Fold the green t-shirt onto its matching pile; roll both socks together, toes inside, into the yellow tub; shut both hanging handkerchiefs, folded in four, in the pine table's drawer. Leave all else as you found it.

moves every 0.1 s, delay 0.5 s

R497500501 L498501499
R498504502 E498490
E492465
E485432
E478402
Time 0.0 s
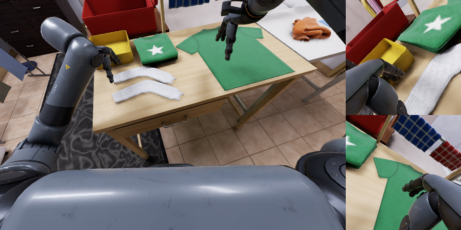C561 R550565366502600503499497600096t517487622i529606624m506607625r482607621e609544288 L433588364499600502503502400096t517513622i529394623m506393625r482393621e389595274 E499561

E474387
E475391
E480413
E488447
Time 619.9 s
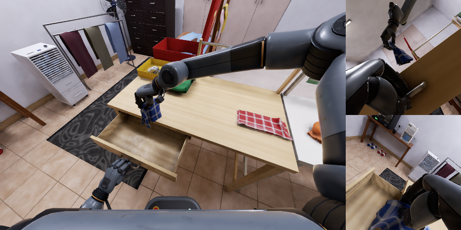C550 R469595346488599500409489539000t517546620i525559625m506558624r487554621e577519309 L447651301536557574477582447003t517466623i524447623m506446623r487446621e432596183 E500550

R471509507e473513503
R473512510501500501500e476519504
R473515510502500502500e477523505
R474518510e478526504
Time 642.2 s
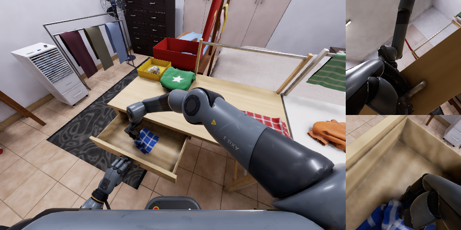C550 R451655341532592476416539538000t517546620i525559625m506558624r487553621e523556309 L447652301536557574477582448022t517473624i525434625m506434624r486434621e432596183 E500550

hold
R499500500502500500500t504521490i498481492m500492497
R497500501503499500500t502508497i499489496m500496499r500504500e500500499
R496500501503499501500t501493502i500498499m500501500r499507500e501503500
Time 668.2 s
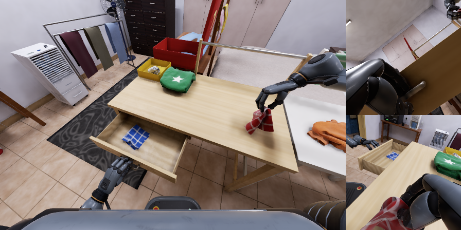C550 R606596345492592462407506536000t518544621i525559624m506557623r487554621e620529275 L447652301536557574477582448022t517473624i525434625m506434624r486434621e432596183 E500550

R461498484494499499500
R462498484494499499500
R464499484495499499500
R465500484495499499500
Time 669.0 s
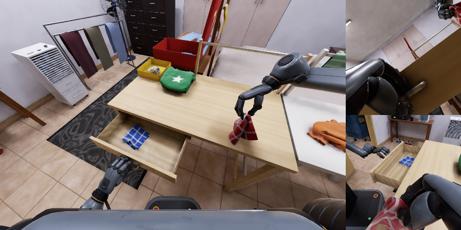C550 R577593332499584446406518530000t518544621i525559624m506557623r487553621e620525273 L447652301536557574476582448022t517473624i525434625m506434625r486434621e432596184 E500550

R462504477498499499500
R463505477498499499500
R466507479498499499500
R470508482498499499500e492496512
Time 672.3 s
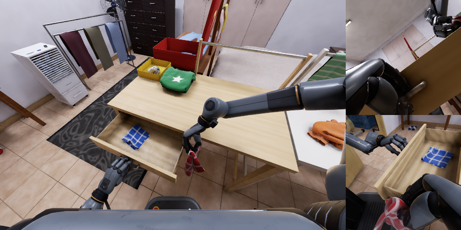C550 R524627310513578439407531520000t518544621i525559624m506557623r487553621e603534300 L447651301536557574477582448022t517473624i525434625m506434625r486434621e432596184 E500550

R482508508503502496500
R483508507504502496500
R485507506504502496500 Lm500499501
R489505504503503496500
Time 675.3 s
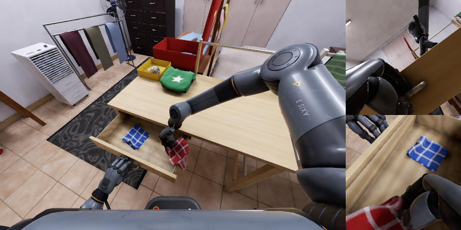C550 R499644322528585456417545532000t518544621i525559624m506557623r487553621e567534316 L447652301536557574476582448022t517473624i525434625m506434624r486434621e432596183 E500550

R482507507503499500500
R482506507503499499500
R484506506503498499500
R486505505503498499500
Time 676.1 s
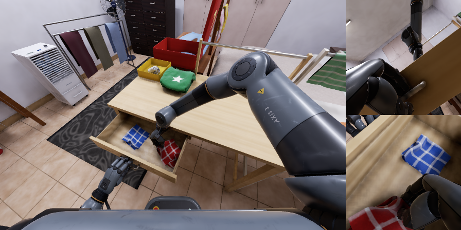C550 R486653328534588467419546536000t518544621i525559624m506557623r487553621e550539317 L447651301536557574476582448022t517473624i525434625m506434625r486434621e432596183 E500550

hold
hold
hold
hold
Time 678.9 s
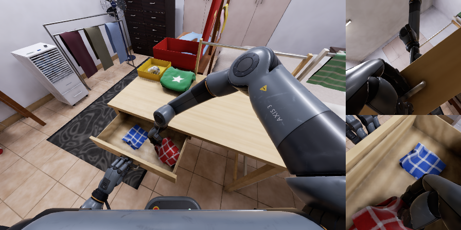C550 R484649328531591472415540535000t518544621i525559624m506557623r487553621e552535317 L447652301536557574477582448022t517473624i525434625m506434625r486434621e432596183 E500550

R510465497496501508500
R510465497496501507500
R510464497497500506500 Lm500499500
R509461498498501505500
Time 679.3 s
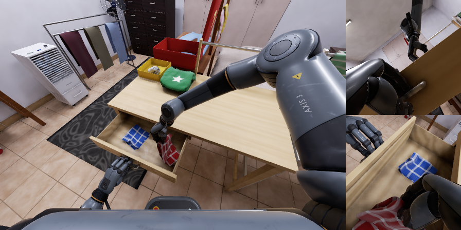C550 R489636326523593470412533535000t518544621i525559624m506557623r487553621e565528315 L447652301536557574477582448022t517473624i525434625m506434625r486434621e432596183 E500550

R508459499499501505500
R508459500499501505500
R510462501499501505500
R510466501499501505500 Lm500499501
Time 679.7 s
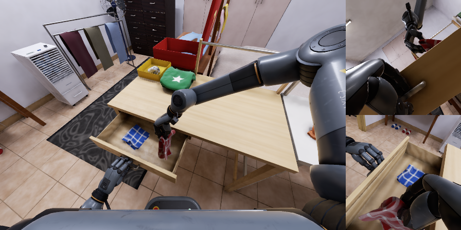C550 R493621325511593465409524534000t518544621i525559624m506557623r487553621e580524310 L447652301536557574477582448022t517473624i525434625m506434625r486434621e432596183 E500550

R511474501499502505500
R513484502499501504500
R519493505500501503500
R525498509501501502500 Lm500499500
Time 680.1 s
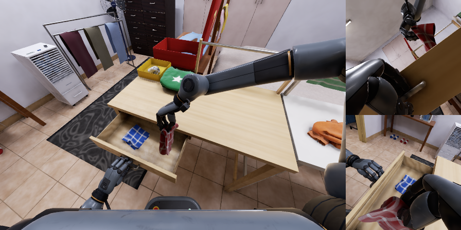C550 R497603324503593464408517535000t518544621i525560624m506557623r487553621e591518303 L447652301536557574477582448022t517473624i525434625m506434624r486434621e432596184 E500550

R533500516502500502500
R539500522502500501500
R536501521501501501500
R529501518501501501500
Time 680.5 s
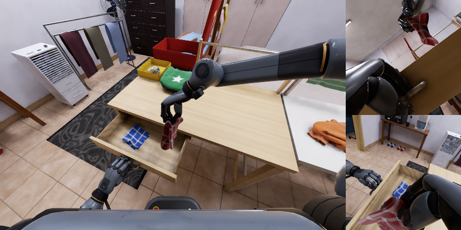C550 R502591325496593464408510537000t518544621i525560624m506557623r487553621e600517296 L447652301536557574477582448023t517473624i525434625m506434625r486434621e432596184 E500550

R525500516501500500500
R525500516501500500500
R525500516501500500500
R525500516501500500500
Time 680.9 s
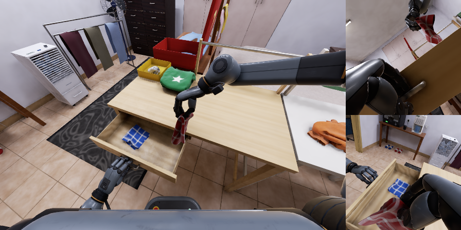C550 R515591331493594467408506538000t518544621i525560624m506557623r487553621e608520289 L447652301536557574477582448022t517473624i525434625m506434625r486434621e432596183 E500550

R524500516501500500500 Lm500500499
R525501517502500501500
R529501519502501501500
R532500521502501501500
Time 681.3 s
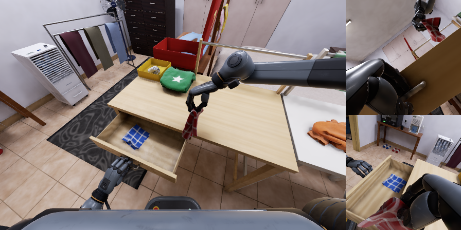C550 R527591339491594468408504539000t518544621i525560624m506557623r487553621e612523285 L447652301536557574477582448023t517473624i525434625m506434625r486434621e432596183 E500550

R527499518502501501500 Lm500499501
R518500512502501501500
R508500505
hold
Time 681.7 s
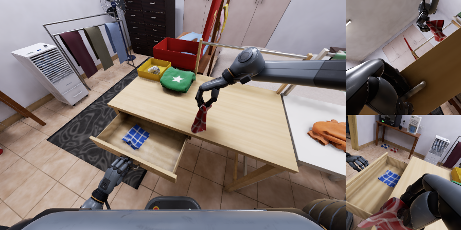C550 R538591346490595470408503539000t518544621i525560624m506557623r487553621e614525284 L447652301536557574477582448022t517473624i525434625m506434624r486434621e432596183 E500550

hold
hold
hold
hold
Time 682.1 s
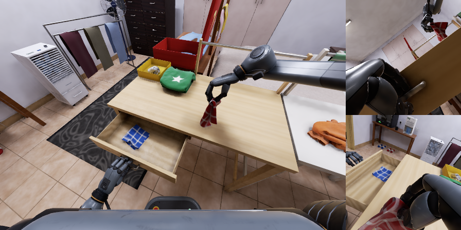C550 R550591353488595473408500540000t518544621i525560624m506557623r487553621e615527283 L447651301536557574477582448022t517473624i525434625m506434624r486434621e432596183 E500550

Lm500500501
hold
hold
hold
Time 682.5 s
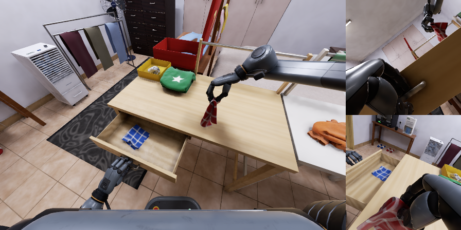C550 R550591354488596473408500540000t518544621i525560624m506557623r487553621e616527283 L447652301536557574476582448022t517473624i525434625m506434625r486434621e432596183 E500550

hold
Lm500500499
hold
hold
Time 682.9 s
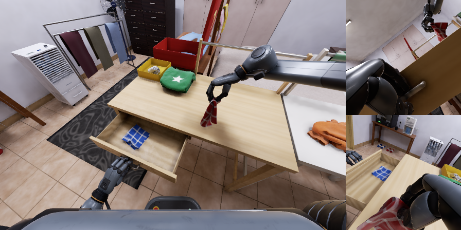C550 R550591354488596473408500540000t518544621i525560624m506557623r487553621e616527283 L447651301536557574477582448022t517473624i525434625m506434625r486434621e432596183 E500550

hold
hold
Lm500499500
hold
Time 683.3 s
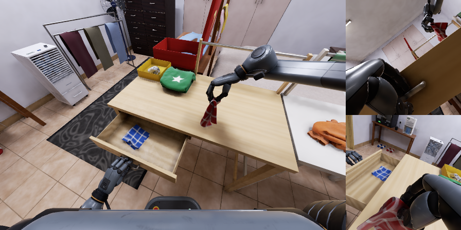C550 R550591354488596473408500540000t518544621i525560624m506557623r487553621e616527283 L447651301536557574477582448022t517473624i525434625m506434625r486434621e432596183 E500550

hold
hold
hold
Lm500499501
hold
hold
hold
hold
hold
hold
hold
hold
hold
Lm500499500
hold
hold
hold
hold
hold
hold
hold
hold
hold
Lm500499500
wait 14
R499500505501499497500
R500499512501499493500
R500497519501499492500
R501495524502498492500e483493519
R502495527502498492500t504525487 Lm500499501
R502496527502499492500
R501497522502499492500
R501498516502499492500
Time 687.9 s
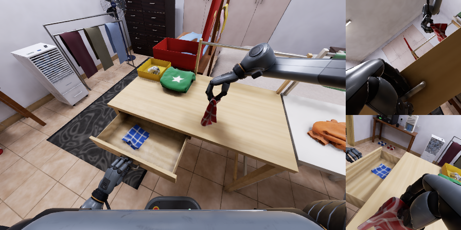C550 R550591356493596474408504540000t517544621i525560624m506557623r487553621e614526285 L447651301536557574476582448022t517473624i525434625m506434624r486434621e432596184 E500550

R504501508501499491500
R507505502500499491500
R511509498500499492500 Lm500500499
R514512495500500492500
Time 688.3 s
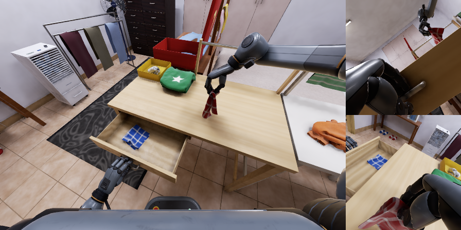C550 R552589367505597476408514538000t517544621i525560624m506557623r487553621e606525294 L447652301536557574476582448023t517473624i525434625m506433625r486434621e432596183 E500550

R516512493500500492500
R516511493500499492500
R517511492500499494500
R519510491500500496500 Lm500500501
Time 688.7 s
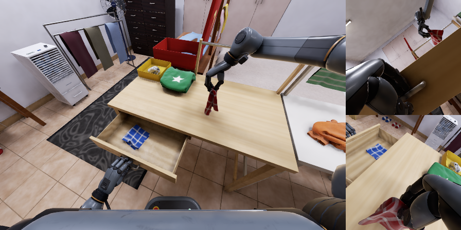C550 R554590372518596477410525537000t517544621i525560625m506557624r487553621e601523298 L447652301536557574477582448023t517473624i525434625m506433625r486434621e432596183 E500550

R521509488500500497500
R522509487500500497500
R522509487499500497500
R521508487499500497500
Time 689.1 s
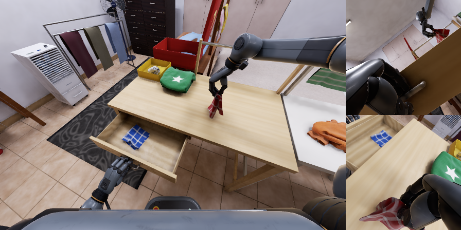C550 R561595369529593477414536536000t517544621i525560624m506557624r487553621e602522297 L447652301536557574477582448022t517473624i525434625m506434624r486434621e432596184 E500550

R520507488499500497500
R517506489500500497500
R512504492500500497500 Lm500499500
R507502495
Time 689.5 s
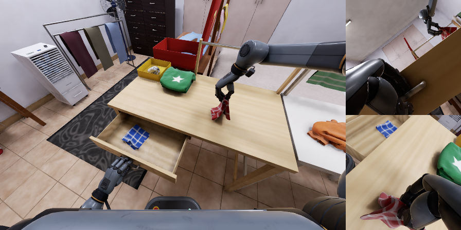C550 R569599365534591478416540536000t517544621i525560624m506557624r487553621e606522292 L447652301536557574477582448022t517473624i525434625m506434625r486434621e432596183 E500550

R504501498499500498500
hold
R500500500500500500500 Lm500499500
R500500500
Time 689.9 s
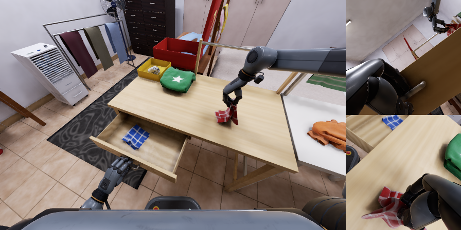C550 R579603359538589477418544536000t517544621i525560624m506557623r487553621e610522287 L447652301536557574476582448022t517473624i525434625m506434625r486434621e432596183 E500550

hold
hold
hold
hold
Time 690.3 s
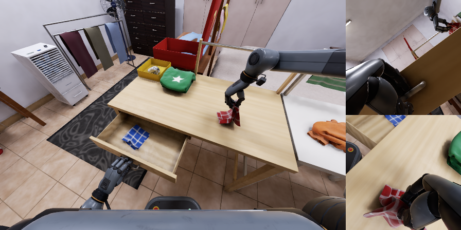C550 R581603358541588476419547535000t517544621i525560624m506557623r487553621e611522287 L447652301536557574476582448022t517473624i525434625m506434625r486434621e432596183 E500550

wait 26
Lm500500499
Lm500500499
Lm500499500
Lm500500501
hold
hold
hold
hold
hold
hold
hold
hold
Lm500499500
hold
hold
hold
hold
R497502500
R494504501
R492506502e495498505
R490508502
R488509501
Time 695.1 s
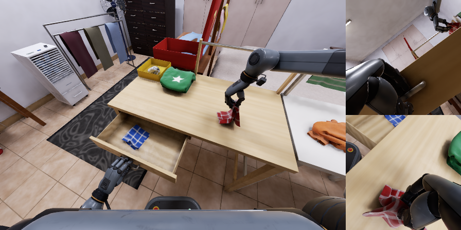C550 R581603358540588476419546535000t517544621i525559624m506557624r487553621e611522287 L447652301536558574476582448022t517473624i525434625m506434624r486434621e432596183 E500550

R488509501
R488509501501500502500
R489510500502500504500
R490510499502500504500
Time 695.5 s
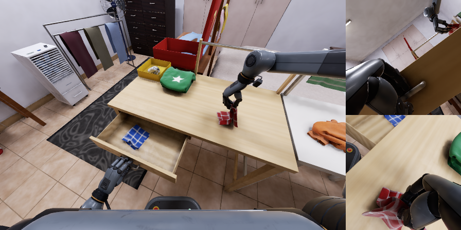C550 R578605358540588476419547535000t517544621i525559624m506557623r487553621e610522288 L447652301536557574476582448022t517473624i525434625m506434624r486434621e432596183 E500550

R490509499502500504500
R492508499502500504500
R495505500502500504500
R498503500501500503500
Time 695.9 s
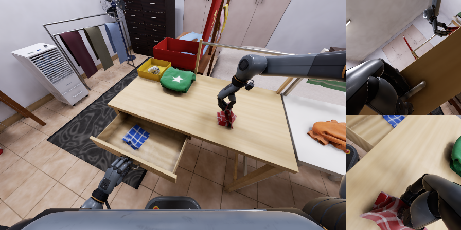C550 R573610359539589477418545536000t517544621i525559624m506557623r487553621e608523291 L447652301536557574477582448022t517473624i525434625m506434624r486434621e432596183 E500550

hold
hold
hold
hold
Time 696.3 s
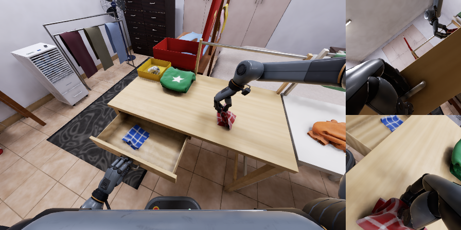C550 R569613358533592480416539537000t517544621i525559624m506557623r487553621e609525291 L447652301536557574477582448022t517473624i525434625m506434624r486434621e432596183 E500550

hold
Lm500500501
hold
hold
hold
hold
Lm500500499
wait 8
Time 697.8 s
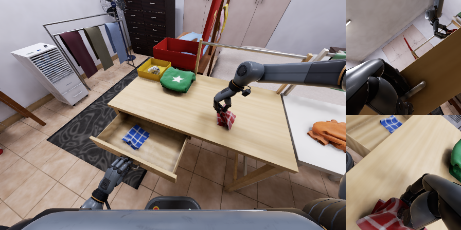C550 R569614358532593480415537537000t517544621i525559624m506557624r487553621e609526290 L447652301536557574476582448022t517473624i525434625m506434624r486434621e432596183 E500550

hold
hold
Lm500499501
hold
hold
hold
hold
hold
Lm500499500
hold
hold
Lm500499500
hold
hold
hold
hold
hold
hold
Lm500500499
hold
hold
Lm500500501
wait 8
Lm500499500
hold
R502500499
R504500497
R508501496
R511502495
R513503495
R514503494
R514503494
R513503494
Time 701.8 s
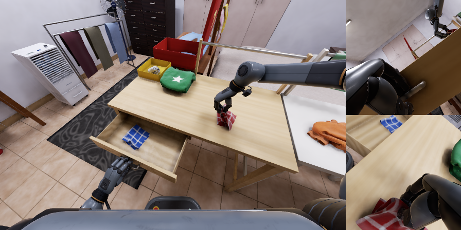C550 R569614358532593480415537537000t517544621i525559624m506557624r487553621e610525290 L447652301536557574476582448022t517473624i525434625m506434625r486434621e432596183 E500550

R513503494501500502500
R513504494501500503500
R514505494502500504500
R514505494502500504500
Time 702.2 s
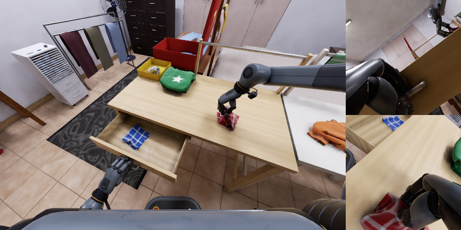C550 R575615356532593480415537537000t517544621i525559624m506557624r487553621e613526286 L447652301536557574476582448022t517473624i525434625m506434625r486434621e432596183 E500550

R513505493502500504500
R511505494502500504500
R508504496502500504500
R506503497501501504500
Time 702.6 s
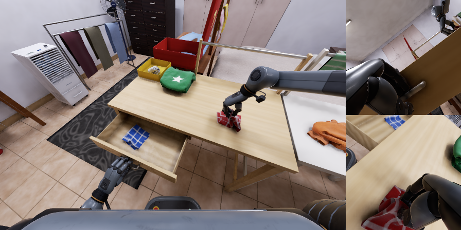C550 R580617353529594481414534537000t517544621i525559624m506557624r487553621e616527282 L447652301536557574476582448022t517473624i525434625m506434625r486434621e432596184 E500550

hold
R501500500500500501500
R500500500 Lm500500499
hold
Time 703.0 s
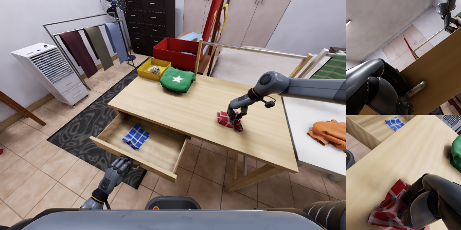C550 R586619350523596485412528538000t517544621i525560624m506557624r487553621e619529277 L447652301536557574476582448022t517473624i525434625m506434625r486434621e432596184 E500550

hold
Lm500500501
hold
hold
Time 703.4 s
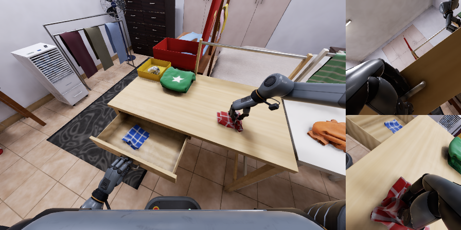C550 R587620350520597485411524539000t517544621i525560624m506557624r487553621e621530275 L447652301536557574476582448022t517473624i525434625m506434625r486434621e432596184 E500550

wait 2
R499501501500500499500t503517492i499485494m500494498r500502500
R498501502t501502499i499494498m500499500r500505500
R498501502500500499500t500490503i500501500m500503501r499507500
R498501502499500499500t500486502i500504500m500506500r499508500
R497502502499500499500t500488502i500503500m500504500r500504500
R497502502500500499500t500491501i501505500m500506500r500506500
R497502502500500499500t500497500i500503500m500503500r500503500
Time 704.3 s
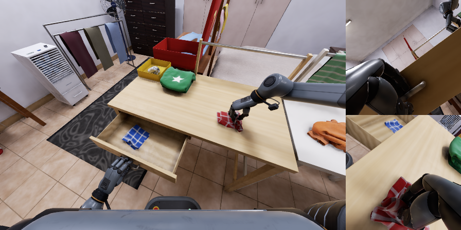C550 R587620350520597485411525539000t517544621i525559624m506557624r487554621e620530275 L447652301536557574476582448022t517473624i525434625m506434625r486434621e432596184 E500550

R497502502499500499500t500495500i501505500m500505500r500506500
R498502502t500498500i500503500m500502500r500503500
R499501501500500499500t500495500i500505500m500505500r500505500
R499501501500500498500
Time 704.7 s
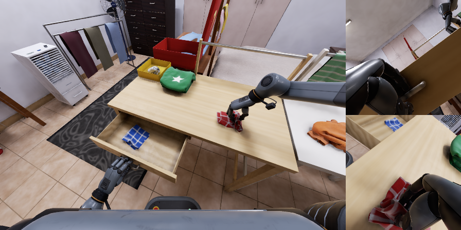C550 R586621351522596485412526539014t517531623i525562624m506562624r486562621e620530277 L447652301536558574476582448022t517473624i525434625m506434625r486434621e432596183 E500550

hold
R500500500500500500500
hold
hold
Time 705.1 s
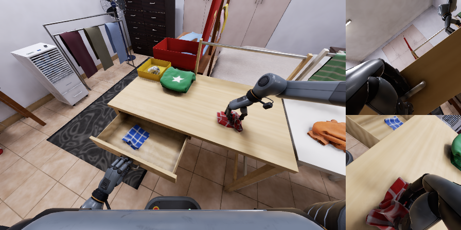C550 R585621352523596484412527539024t517527623i525567624m506567624r486568621e619530279 L447652301536558574476582447022t517473624i525434625m506434625r486434621e432596183 E500550

hold
R501502499501500503500t500498500i500501500m500501500r500501500
R503504498502500506500t500497500i500503500m500503500r500503500
R504505498503500507500t500494500i501506500m500506500r499506500
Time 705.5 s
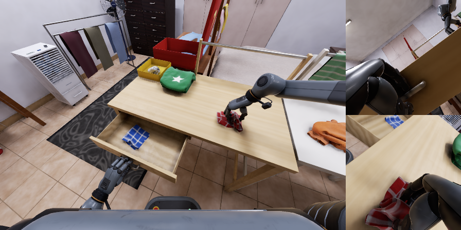C550 R585622352524596484412529538030t517524623i526570624m506571624r485570621e618530279 L447652301536558574476582447022t517473624i525434625m506434625r486434621e432596183 E500550

R504504499503500507500
R504505499503500507500
R502505499504500508500
R502505499504500509500
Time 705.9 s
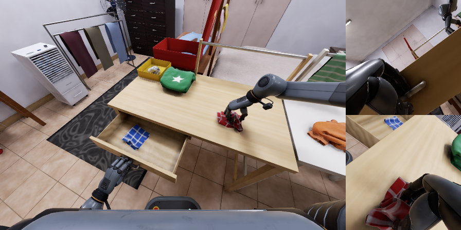C550 R585622351521597485411526539031t517523623i526571624m506571624r485571621e619530278 L447652301536557574477582447022t517473624i525434625m506434625r486434621e432596183 E500550

R502505499504500509500
R502506499504501508500
R501506499504501508500
R501505499502500505500m500500501
